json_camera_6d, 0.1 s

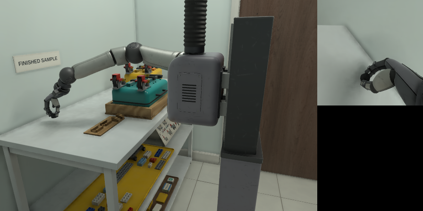R -467 38 1033, 2 95 31, -95 -8 31, 17, tips 13 25 104, 21 55 105, 6 54 105, -8 35 47. Base. Camera 1153, -1 -95 -31
{"arm": {"position": [-0.467, 0.038, 1.033], "rotation": [-0.321, 0.300, -0.898, -0.947, -0.084, 0.310], "gripper": 0.017, "thumb": [0.013, 0.025, 0.104], "index": [0.021, 0.055, 0.105], "middle": [0.006, 0.054, 0.105], "ring": [-0.008, 0.035, 0.047]}, "base": [0.000, 0.000, 0.000]}

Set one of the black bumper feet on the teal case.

{"arm": {"position": [-0.421, 0.002, 1.070], "rotation": [-0.266, 0.304, -0.915, -0.964, -0.066, 0.259], "gripper": 0.003, "thumb": [0.014, 0.038, 0.100], "index": [0.020, 0.049, 0.103], "middle": [0.005, 0.048, 0.103], "ring": [-0.008, 0.036, 0.046]}, "base": [0.000, 0.000, 0.000]}
